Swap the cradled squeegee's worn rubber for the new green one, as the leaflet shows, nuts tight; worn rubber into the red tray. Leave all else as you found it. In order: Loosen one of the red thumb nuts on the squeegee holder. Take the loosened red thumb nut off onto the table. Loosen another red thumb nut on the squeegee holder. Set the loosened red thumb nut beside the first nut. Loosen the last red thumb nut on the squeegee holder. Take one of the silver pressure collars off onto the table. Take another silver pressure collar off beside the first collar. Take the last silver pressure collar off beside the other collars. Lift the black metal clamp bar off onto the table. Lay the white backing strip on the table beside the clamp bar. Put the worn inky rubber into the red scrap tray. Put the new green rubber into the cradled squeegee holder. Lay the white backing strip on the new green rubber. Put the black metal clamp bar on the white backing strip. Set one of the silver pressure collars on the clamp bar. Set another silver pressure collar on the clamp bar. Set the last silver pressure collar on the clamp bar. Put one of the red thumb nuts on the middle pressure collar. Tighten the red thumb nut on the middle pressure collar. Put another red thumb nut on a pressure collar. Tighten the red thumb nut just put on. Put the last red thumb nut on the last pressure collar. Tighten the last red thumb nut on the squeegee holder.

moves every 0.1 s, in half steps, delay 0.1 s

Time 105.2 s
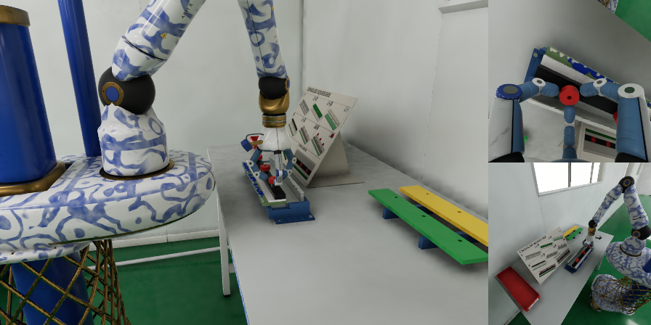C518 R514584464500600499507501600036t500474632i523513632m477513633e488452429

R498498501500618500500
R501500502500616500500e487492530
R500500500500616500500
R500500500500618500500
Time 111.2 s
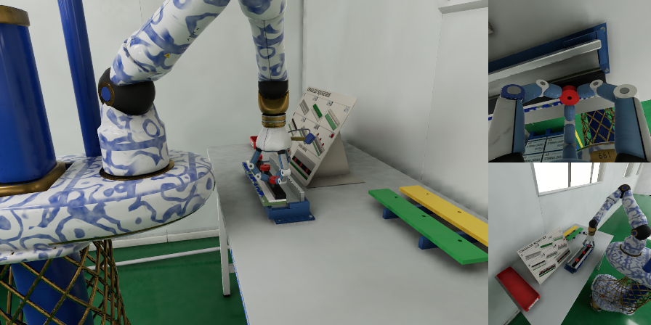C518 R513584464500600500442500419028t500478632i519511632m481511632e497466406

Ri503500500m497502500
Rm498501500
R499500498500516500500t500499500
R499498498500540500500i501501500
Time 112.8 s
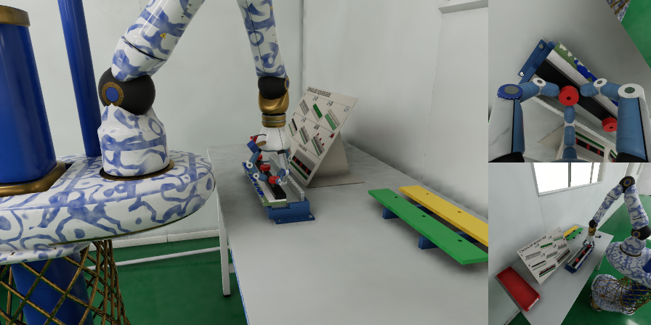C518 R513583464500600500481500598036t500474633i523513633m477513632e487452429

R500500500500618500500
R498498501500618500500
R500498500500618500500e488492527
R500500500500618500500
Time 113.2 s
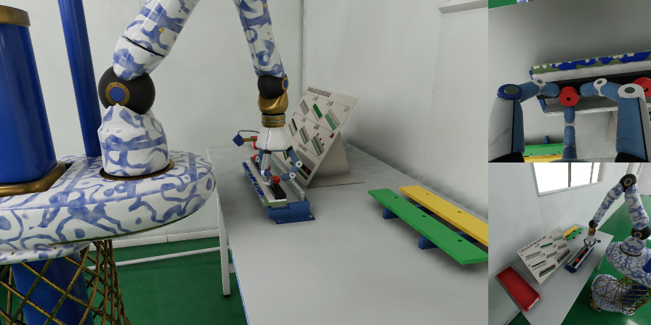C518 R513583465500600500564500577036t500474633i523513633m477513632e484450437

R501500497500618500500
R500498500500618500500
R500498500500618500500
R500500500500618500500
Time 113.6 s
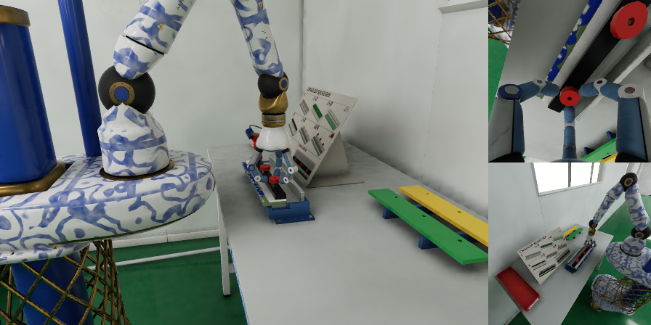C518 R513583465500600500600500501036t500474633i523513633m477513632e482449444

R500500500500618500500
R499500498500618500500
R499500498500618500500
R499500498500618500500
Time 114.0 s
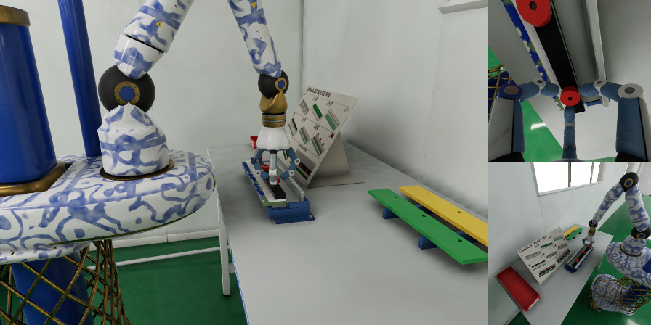C518 R513583465500600500565500424036t500474633i523513633m477513632e479449450

R500498500499618498500
R500498500497616499500e487502528
R500500500500616500500t500505500i496498500m504498500
R499500498500618500500
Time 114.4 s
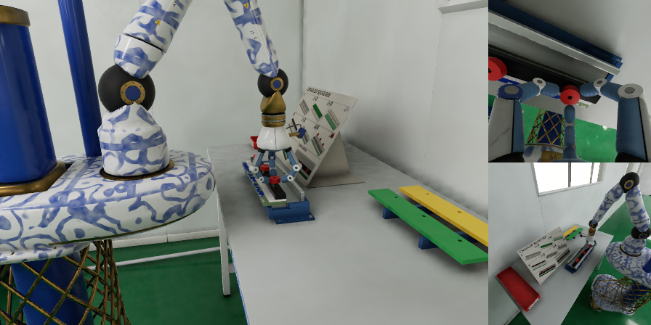C518 R513583465500600500484500401036t500474633i523513633m477513632e476449456

R499500498500606500500t500504500i496498500m504498500
R500500500499586498500t500501500i496497500m504497500
R500500500497556499500t500498500i496497500m504497500
R500500500498526501500i496497500m500499500
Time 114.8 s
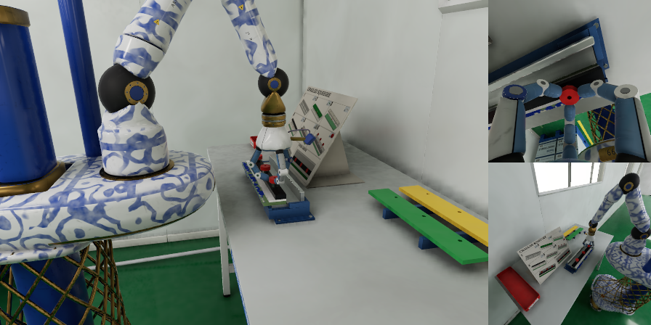C518 R513583465500600500423500436026t500478633i518510633m482511633e474450461

R500500500500506500500t500502498i497499498m502498498
Rt500506497i493497495m507496495
Rt500508496i491496493m510494493
R500500500500484500500t500505498i493497496m508496496
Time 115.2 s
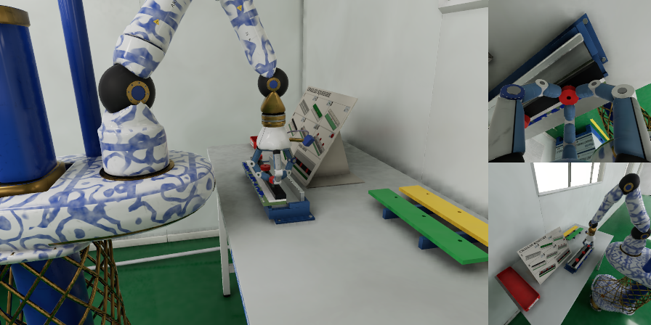C518 R513583465500600500419500441024t500478632i517509632m483510632e474450462

R502498499500458500500i493497496
R502498499500428500500
R503498501501402502500m508496495
R503498501501386502500t500506497i492495495m510496494
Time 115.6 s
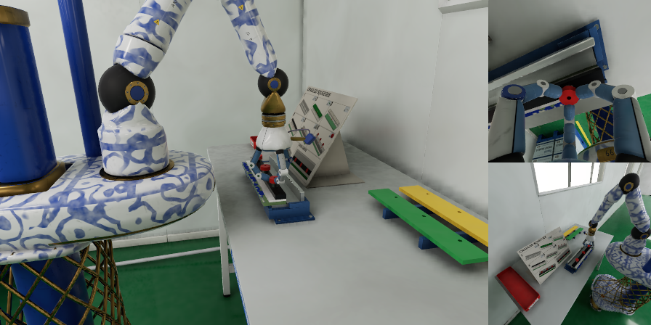C518 R514583465500600500447500415024t500479632i516509632m482510632e476449458

R503500501500380500500i491494494m511495494
R503498503500380500500t500506497m512495493
R503498503500380500500
R504498505501380502500
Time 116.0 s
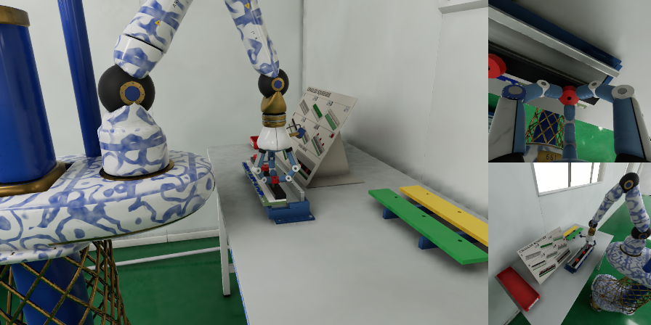C518 R514583465500600499531500405024t500480632i516510632m482510633e478449452

R502498506501378502500
R502498506502378499500
R503498508502380499500
R503498508500380500500e517504464
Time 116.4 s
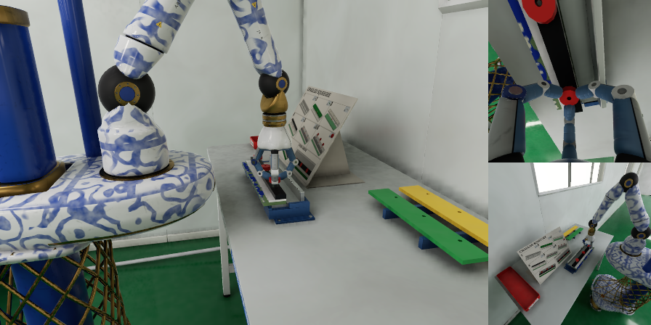C518 R514583465500600500593500464024t500479632i516509632m482510633e481449445

R501498508500380500500
R499498509500380500500
R499498509500380500500
R498498507500378500500t500507496i493494495m514497492
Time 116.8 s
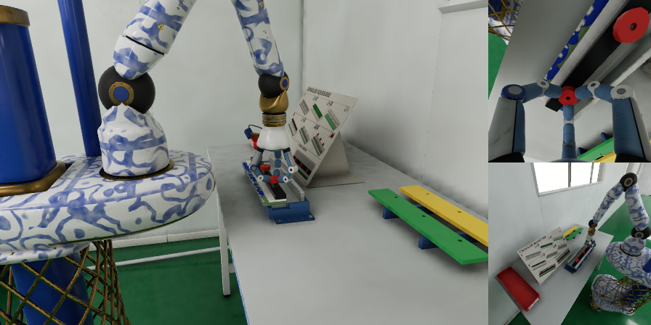C518 R514583465500600500587500549024t500478632i515509632m481509633e484450438

R498498507500378500500
R496500508500380500500
R496498506500380500500
R497498503500380500500t500509495i494496496m511496494
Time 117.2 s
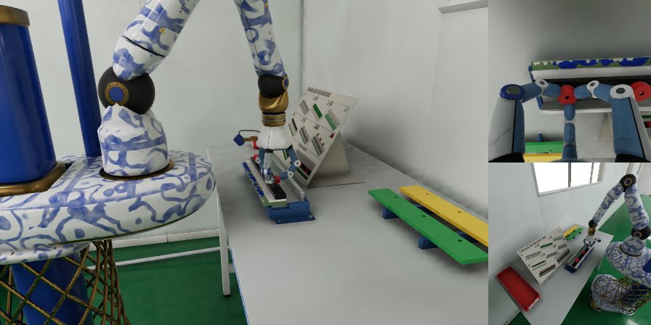C518 R514583465500600500517500599023t500477633i515507632m483510632e487451431

R497500503500380500500
R497500503500378500500e520520453
R499498503500378500500
R499498503500380500500i492497495m508495494
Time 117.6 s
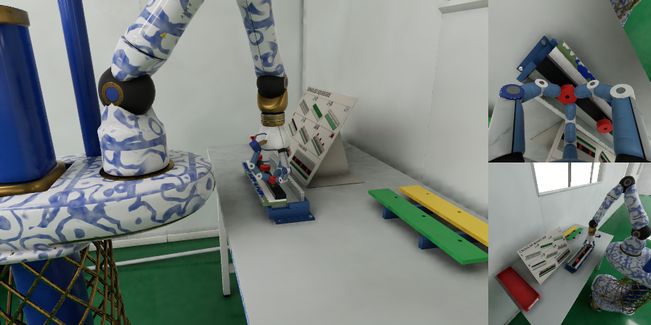C518 R513583465500600499434501575023t500477633i516507632m485511632e490455422

R499498503500380500500
R501500502500378500500
R501500504502378499500
R501498504502380499500m507493494
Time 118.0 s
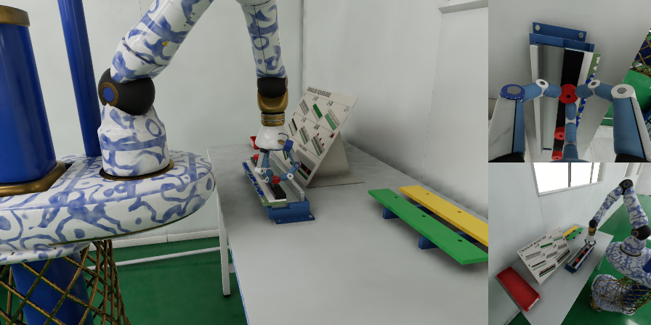C518 R513583464500600499400500496023t500478632i517509632m486511632e493460413

R503500503500380500500i490493494
R503500503499392498500t500504498i495496497m504496497e517532464
R504500505502412499500t500499500i500498500m501500500
R504500505502442499500t500498501i501498500m500501500
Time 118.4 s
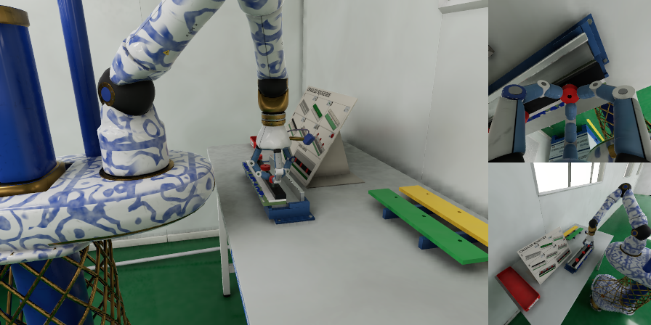C518 R513583464500600500434500425023t500480631i517512633m485511632e496466405

R501500504500474500500t500496501i502498500m499501500
Rt500496500i502499499m499500499
Rt500496500i503499499m498500499
Ri504500499m497501499
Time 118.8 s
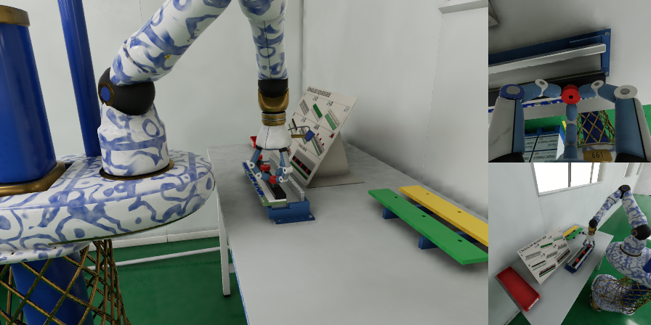C518 R514582464500600500450500414030t500476632i519513633m483513632e497467405

Rm497501499
R500500500500514500500m498501500
R500500500500540500500m498500501
R498500501501572502500m498499501
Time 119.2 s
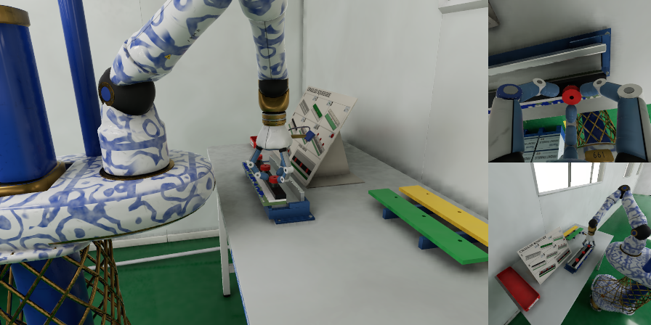C518 R514583465500600500443500418035t500474632i523513633m480514631e496466406

R498500501501598502500m498499501
R500500500501614502500
R500500500498620501500m499500500
R500500500498622501500m499500500e485474537
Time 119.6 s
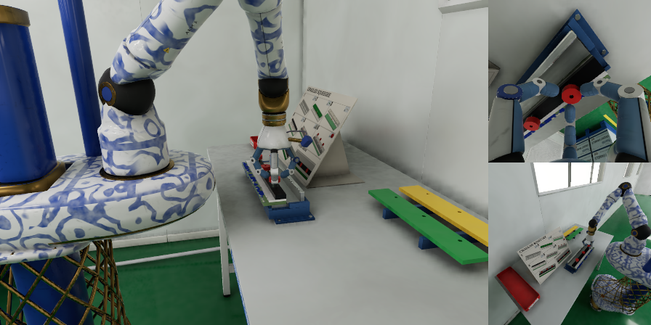C518 R514583465500600500403500477036t500474632i523513633m478513632e494460413

R498500501501620502500
R497500499501620502500
R499498498500620500500
R500498500498620501500
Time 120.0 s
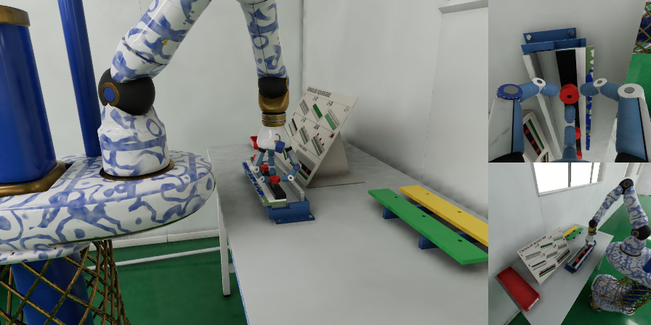C518 R513583465500600500421500561036t500474632i523513633m478513632e490455422

R500500500499620503500
R500500500501620502500
R500500500500620500500
R500500500500620500500
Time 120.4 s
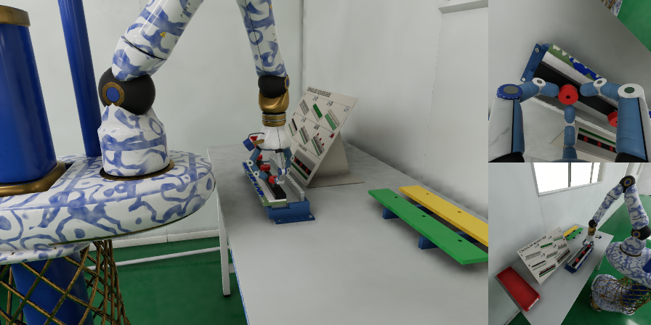C518 R514583465500600500497500600036t500474632i523513633m478513632e487451430

R500500500500620500500
R499498498500620500500
R499498498499620503500e489494529
R500500500501620502500
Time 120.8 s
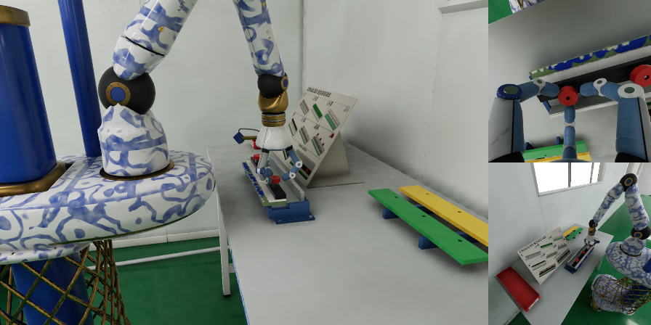C518 R513583465500600500576500565036t500474632i523513633m478513632e483449438

R500500500500620500500
R500500500498620501500
R500500500498620501500
R499500498500620500500
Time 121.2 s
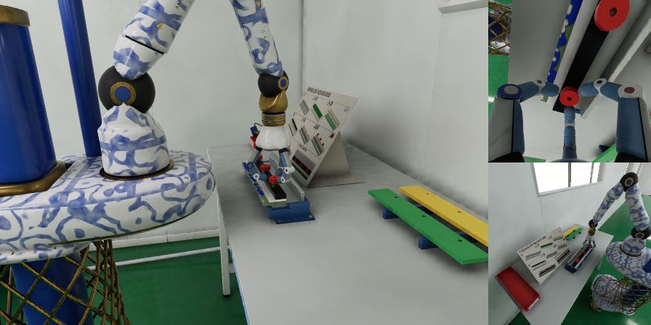C518 R513583465499600500598501482036t500474632i523513633m478513632e481449445

R499500498499618498500
R499498498499618498500e488498525
R500498500500620500500
R499500498500620500500
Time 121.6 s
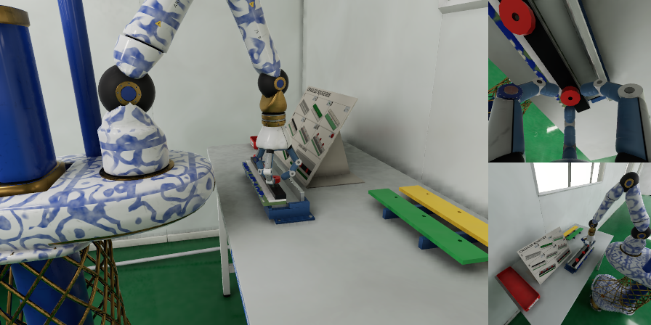C518 R513583465500600500549500413036t500474632i523513633m478513632e478448451

R500500500500620500500
R500500500497620499500t500505501i495498500m504497500
R500500500497620499500
R500500500499608498500t500504500i495498500m504498500
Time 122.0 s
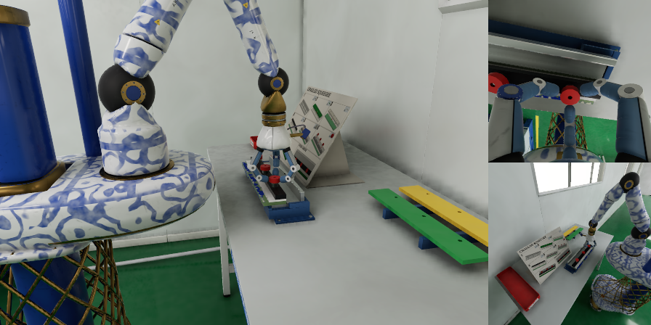C518 R513583465500600500463500407032t500477633i521512633m479512633e475449458

R499500498500586500500t500503500i495497500m504498500
R499500498500556500500t500503500i500500499m504498500
R500500500500526500500t500500499i498499498m502499499
Rt500503497i493496496m506496496
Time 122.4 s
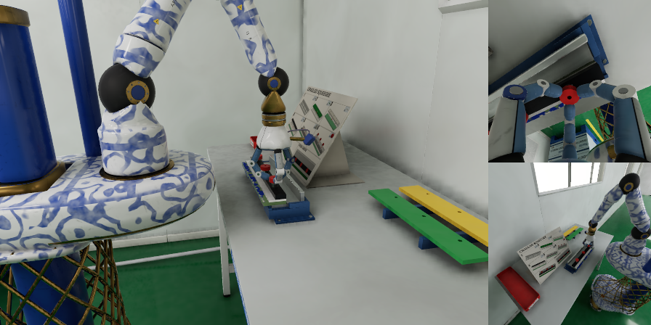C518 R513583465500600500420500440026t500479633i519511633m483510633e474449462

Rt500504496i491495495m506496495
hold
R500498500500486500500i493496496
R500498500500464500500
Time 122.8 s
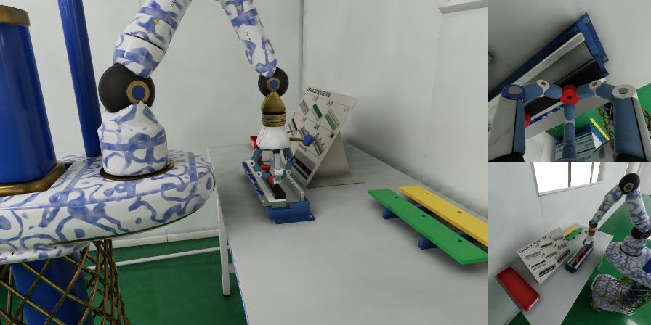C518 R513583465500600500421500438024t500479632i517510632m483509632e474450462

R500498500500436500500
R500498500500412500500m507497496
R500498500500398500500t500505498i492495495
R501498502500394500500t500505497i491494494m509496495
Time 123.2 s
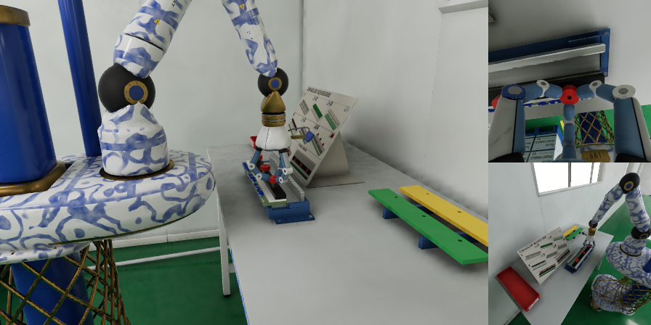C518 R513583465500600500469500405024t500479632i517510632m483509632e476449457

R501498502501394502500t500506497m509496494
R500498500501394502500i491493494
R500498500500394500500
R501498502500394500500
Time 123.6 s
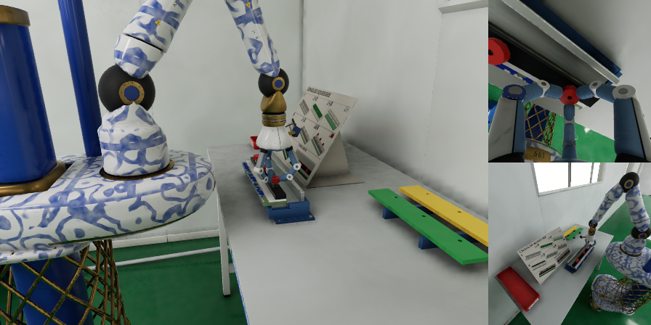C518 R514583465500600500545500411024t500480632i517510632m483509632e478448452

R501498502500394500500m510495494
R500498500501394502500
R498498501501394502500
R498498501500394500500
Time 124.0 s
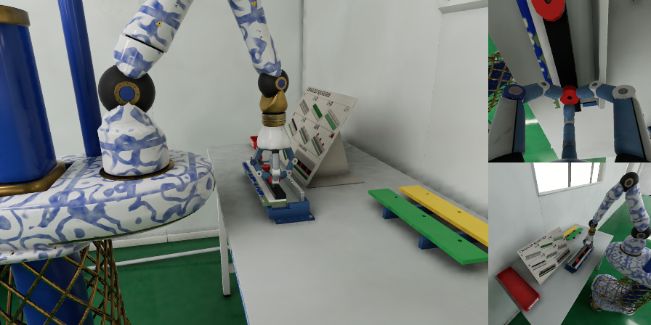C518 R514583464500600500595500468024t500480632i517510632m483509632e480448446

R498500501500394500500
R498500501500394500500
R500500500501394502500
R498500501501396502500
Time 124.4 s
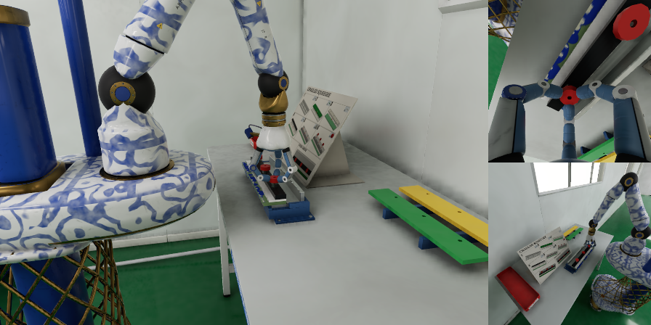C518 R514583464500600500589500545024t500480632i517510632m483509632e483449440

R498500501500396500500
R500500500502394499500
R500500500502394499500
R500500500500394500500
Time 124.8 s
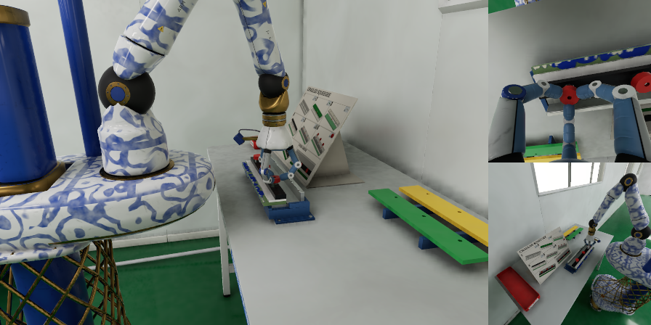C518 R514583464500600500532500595024t500479632i517510632m483509632e485450434

R500500500500394500500
R500498500500394500500
R500498500500394500500i492492494m510496494
R500500500500394500500
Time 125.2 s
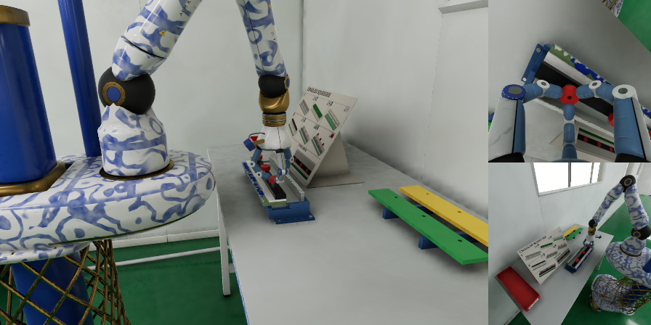C518 R514583464500600499456500590023t500479632i517510632m483509632e488453427

R500500500502394499500
R499500498502394499500
R500500500500394500500
R500498500499394498500
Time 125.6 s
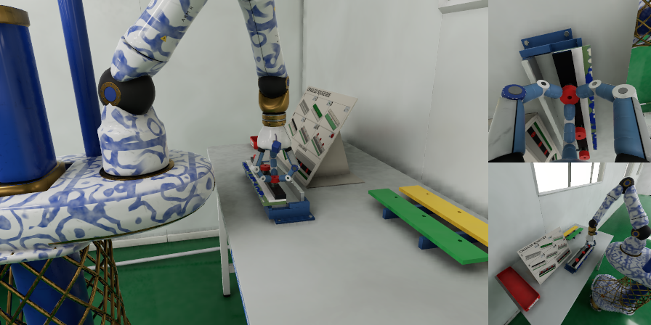C518 R514583464500600499405500533023t500479632i517509632m483509632e491456420

R502498499502394499500
R502500499502394499500
R500500500500394500500
R500500500499394498500
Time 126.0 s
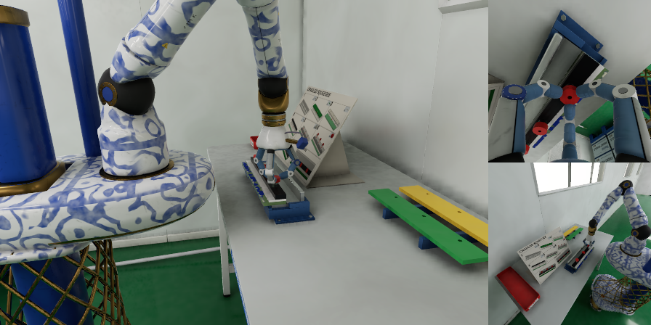C518 R513583464500600500410500457023t500479632i518509632m484509632e494461412

R500500500500406500500
R500500500500424500500
R501500502500450500500
R501500502502476499500
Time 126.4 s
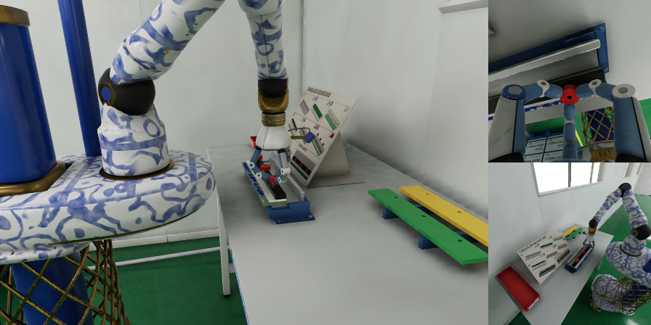C518 R513583464500600499447500415024t500479632i518509632m484510632e496464408

hold
hold
hold
R500496500i490494494m508495495
R500492500
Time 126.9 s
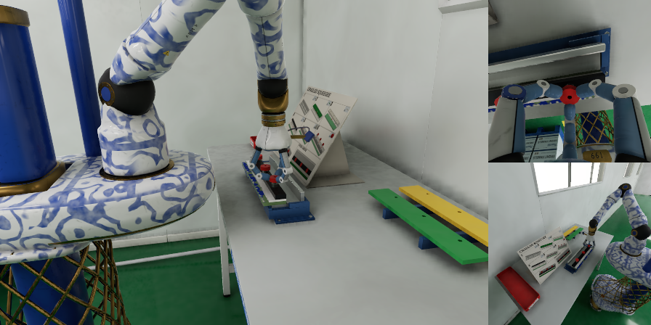C518 R513583464500600500450500413024t500479632i518509632m484510632e495464407

R500490500
R498492501
hold
R500498500
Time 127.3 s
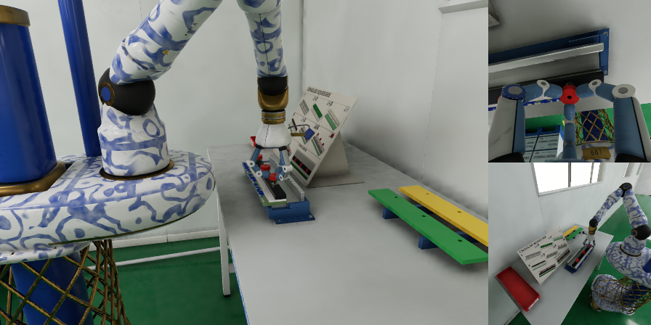C518 R513581464500600500450500414023t500479632i518509632m484509632e494463407

hold
hold
R500488500500502500500
R498476505500506500500
R486472526500518500500
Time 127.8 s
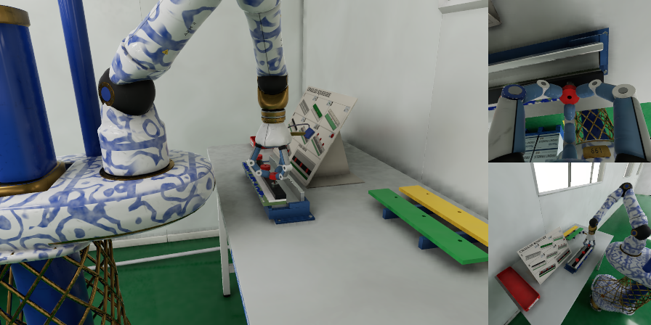C518 R513579464500600500449500414023t500479632i518509632m484509632e493462407

R474478554498530501500
R466488580498544501500
R458496593501556502500
R455498596501566502500
